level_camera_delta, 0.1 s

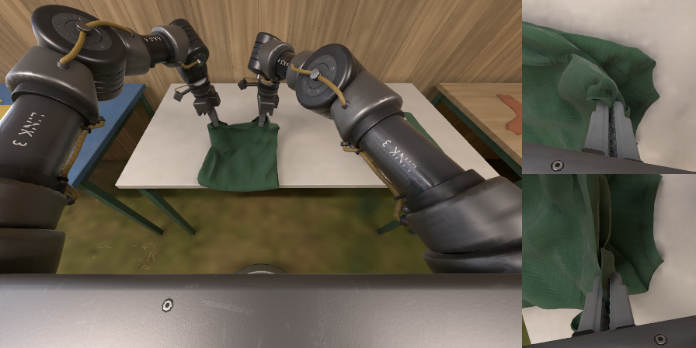R 0 447 561, -16 99 -1, -8 0 100, 4. L -176 447 561, 16 99 -1, 8 -1 100, 4. Base. Head 0 55. Camera 580, 0 82 57, 100 0 0

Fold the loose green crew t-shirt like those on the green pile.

R500502500500500500496 L500502501500500500496 B500500500
